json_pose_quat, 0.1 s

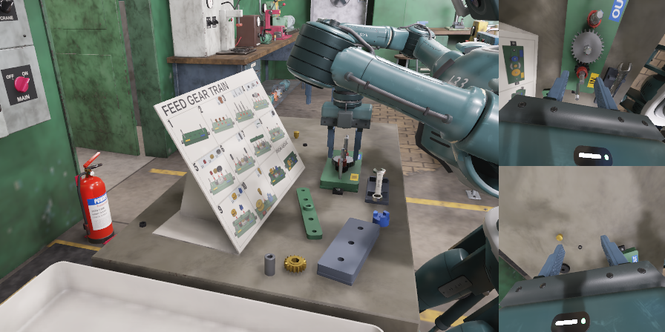R 410 -380 987, 0 0 -100, -99 16 0, 68. L 313 -88 932, 0 0 -100, -100 1 0, 48. Base. Camera 260 812 1274, 29 -88 -39, -95 -30 -2
{"right": {"position": [0.410, -0.380, 0.987], "rotation": [0.000, -0.647, 0.763, 0.000], "gripper": 0.068}, "left": {"position": [0.313, -0.088, 0.932], "rotation": [0.002, -0.704, 0.711, 0.000], "gripper": 0.048}, "base": [0.000, 0.000, 0.000]}

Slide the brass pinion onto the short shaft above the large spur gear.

{"left": {"position": [0.309, -0.051, 0.940], "rotation": [0.002, -0.746, 0.666, 0.000]}}
